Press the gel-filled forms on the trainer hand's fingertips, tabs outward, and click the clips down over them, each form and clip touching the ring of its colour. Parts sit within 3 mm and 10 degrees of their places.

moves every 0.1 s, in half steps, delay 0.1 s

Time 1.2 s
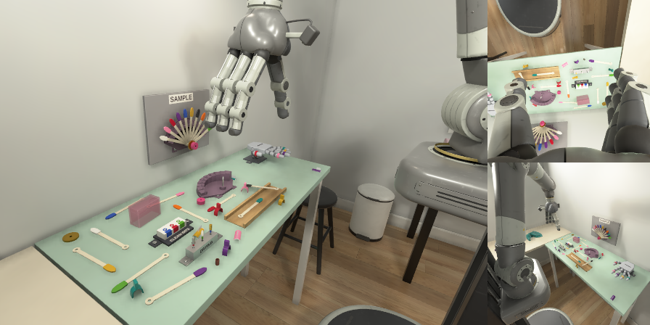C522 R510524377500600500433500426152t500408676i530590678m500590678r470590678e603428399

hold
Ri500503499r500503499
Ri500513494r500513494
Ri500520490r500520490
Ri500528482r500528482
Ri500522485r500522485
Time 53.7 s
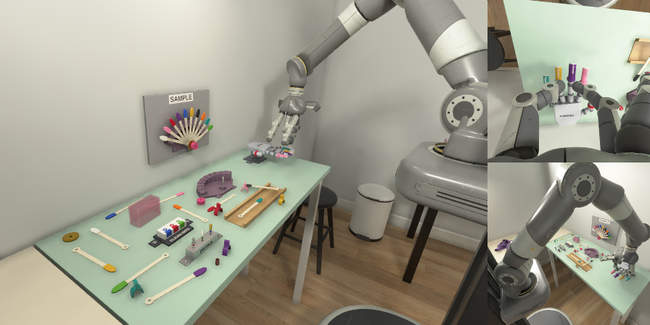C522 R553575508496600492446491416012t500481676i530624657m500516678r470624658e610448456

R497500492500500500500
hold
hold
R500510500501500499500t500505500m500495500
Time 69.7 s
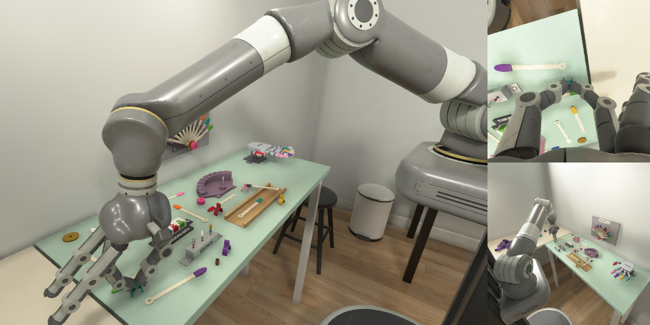C522 R459596343492599493424489436000t500488675i530619662m500511677r470619662e546483382

R501470501t500523488i500492506r500492506
R503440506500502500500i500492505r500492505
R507414515500508500500i500492505r500492505
R523406539500518500500r500492505
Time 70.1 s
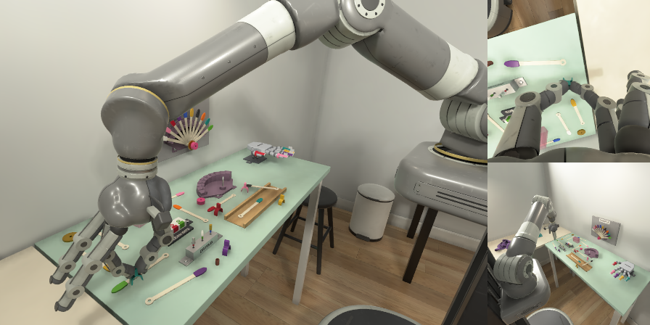C522 R459586344491599493423489437000t500488675i530608670m500511677r470609669e548479383

R538414564500530500500i500494504r500492505
R548442588500540500500i500494503r500493504
R556472604500546497500
R559492609500550497500
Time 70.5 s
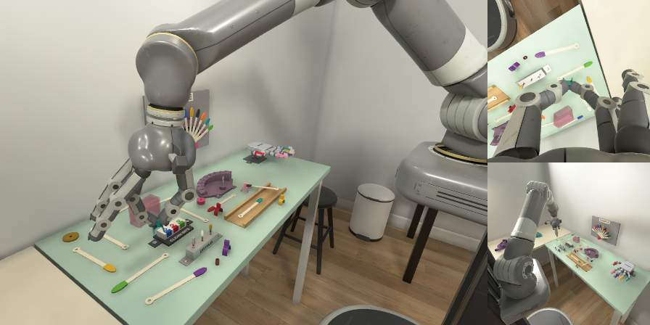C522 R468571360489599495410488459000t500488675i530601674m500511677r470600674e559460389

R561498609500550497500i500497501r500498500
R561500609501550499500i500496502
R559500609501550499500i500496502r500498501
R560500608500548500500i500497501r500497501
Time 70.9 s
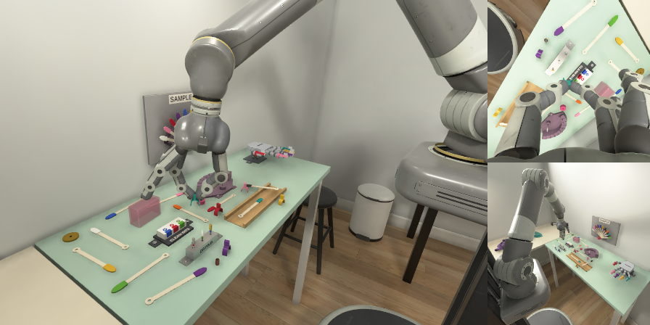C522 R480570381488599499401488492000t500488675i530598675m500511677r470597675e570448396

R560500608500548500500
R560500608500550497500
R559500609500550497500
R559500609501548499500
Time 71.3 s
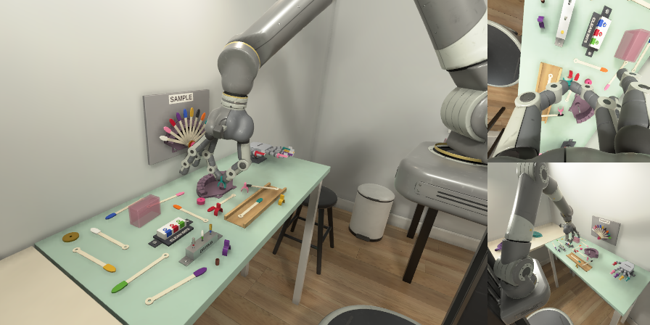C522 R495570408489599503407488534000t500488675i530595676m500511677r470594676e579441402

R559500609501548499500
R558500606501550499500
R558500606501550499500
R560500608500548500500
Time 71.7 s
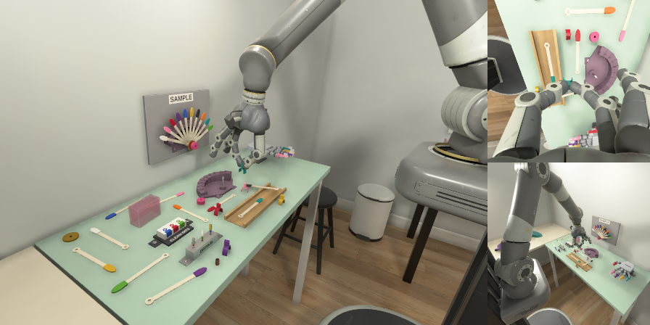C522 R508570433491599507427489567000t500488675i530595676m500511677r470594676e585437406

R559498609500548500500
R559500609501550499500
R559500609501550499500
R559500609501550499500
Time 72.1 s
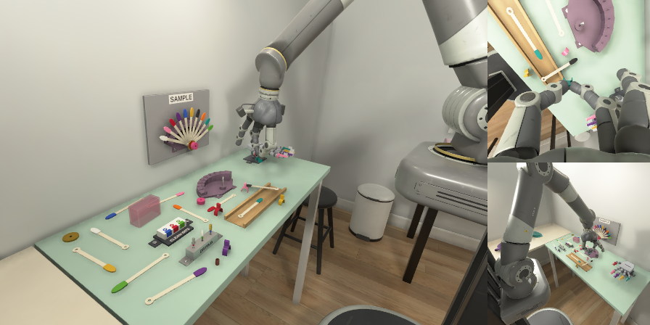C522 R521570457495599510457489590000t500488675i530595676m500511677r470594676e589436412

R559500609500548500500
R557500608500548500500
R559500609501550499500
R559500609501550499500
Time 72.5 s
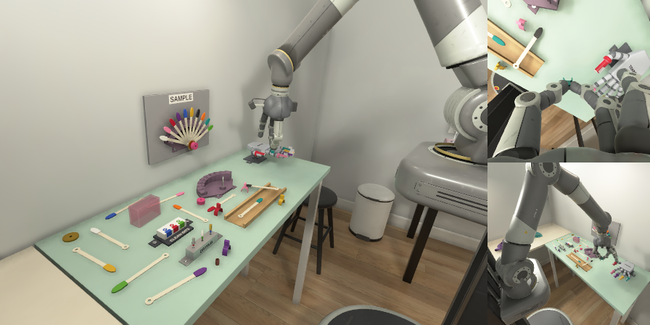C522 R535570482499599511494489599000t500488675i530595676m500511677r470594676e589438419

R557500608500548500500e484522537
R559500609501548501500
R557500605503548500500
R553500595501544499500
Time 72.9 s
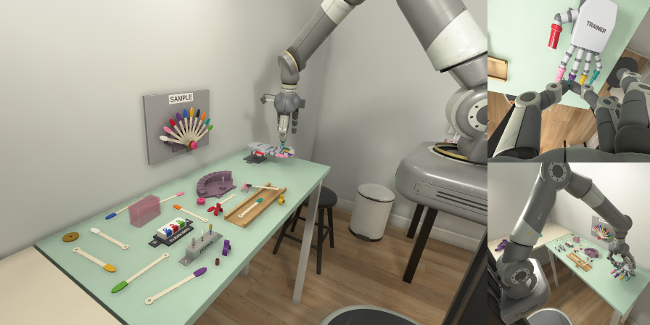C522 R548570506503599510532489594000t500488675i530595676m500511677r470594676e586443428

R541500578501534499500
R526500550501522499500
R513500524501510501500
R504498507501504501500
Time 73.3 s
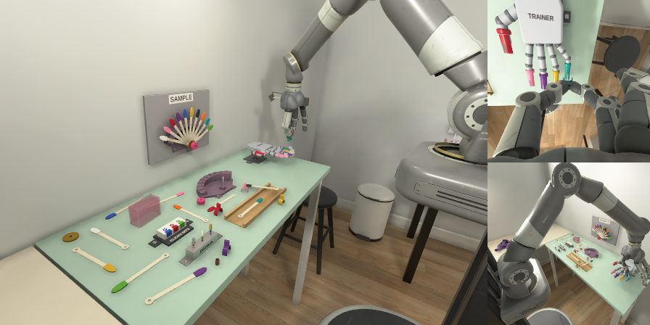C522 R556570521506599509553489584000t500488675i530595676m500511677r470594676e583449437

R501498501
hold
hold
R493516502
R487534504501502501500
